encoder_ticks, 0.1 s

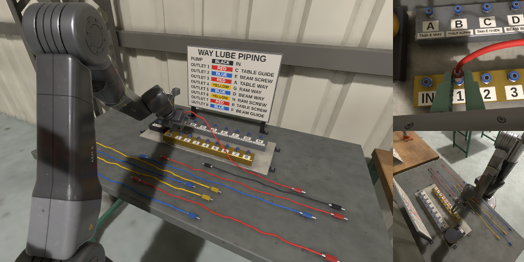R joints -22 37 92 -38 20 51, 670 144 891, 60 2 -80, 6 -100 3, 13. Torso joints 350. Base. Camera 27 -307 1356, 74 42 -53, 49 -87 0
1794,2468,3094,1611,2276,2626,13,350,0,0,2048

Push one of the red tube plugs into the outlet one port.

1794,2470,3096,1606,2274,2632,0,350,0,0,2048
